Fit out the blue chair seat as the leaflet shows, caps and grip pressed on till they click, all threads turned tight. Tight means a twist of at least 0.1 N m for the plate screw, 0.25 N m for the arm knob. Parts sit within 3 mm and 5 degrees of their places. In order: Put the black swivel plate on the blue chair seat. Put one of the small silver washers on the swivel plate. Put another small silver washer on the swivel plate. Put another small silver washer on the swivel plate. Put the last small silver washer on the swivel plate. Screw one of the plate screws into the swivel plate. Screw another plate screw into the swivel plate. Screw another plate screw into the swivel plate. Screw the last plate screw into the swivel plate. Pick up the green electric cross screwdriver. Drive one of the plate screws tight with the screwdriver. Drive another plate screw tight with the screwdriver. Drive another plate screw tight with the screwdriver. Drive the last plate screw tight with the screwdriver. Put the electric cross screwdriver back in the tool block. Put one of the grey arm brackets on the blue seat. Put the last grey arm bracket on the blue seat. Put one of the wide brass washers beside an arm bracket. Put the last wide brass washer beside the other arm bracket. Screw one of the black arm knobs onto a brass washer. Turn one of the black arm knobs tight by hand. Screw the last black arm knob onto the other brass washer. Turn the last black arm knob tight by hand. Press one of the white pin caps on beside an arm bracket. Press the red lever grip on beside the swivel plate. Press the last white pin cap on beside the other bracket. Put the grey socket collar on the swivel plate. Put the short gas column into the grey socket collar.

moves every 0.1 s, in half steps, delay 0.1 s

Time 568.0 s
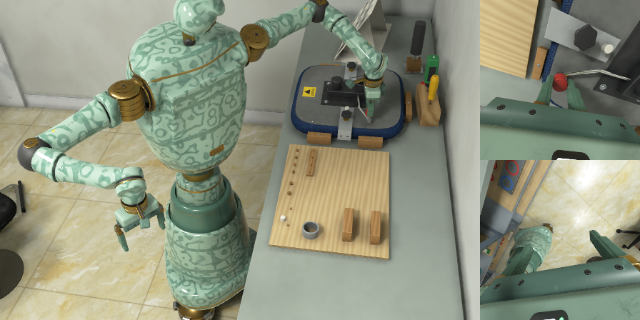C541 R416794506500600500422500438110e349735532 L602815665500600500509500600027e557732715

hold
hold
L498500500
L498506500
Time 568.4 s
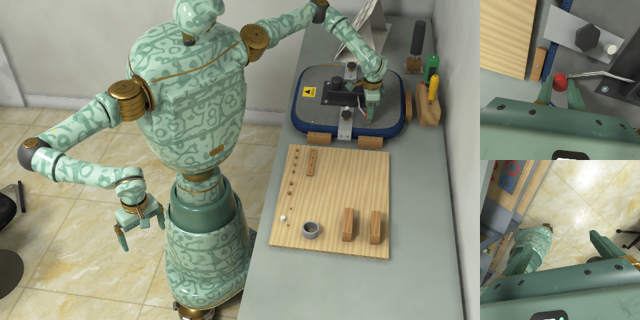C541 R416794506500600500422500438110e349735532 L602817665500600500509500600027e558733714

L500512500
L498516500
L498516500
L498514500
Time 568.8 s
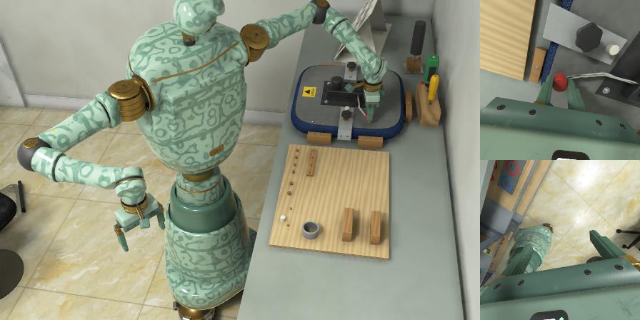C541 R416794506500600500422500438110e349735532 L602819665500600500509500600027e558733714

L498520500
L498522500500502502500
hold
hold
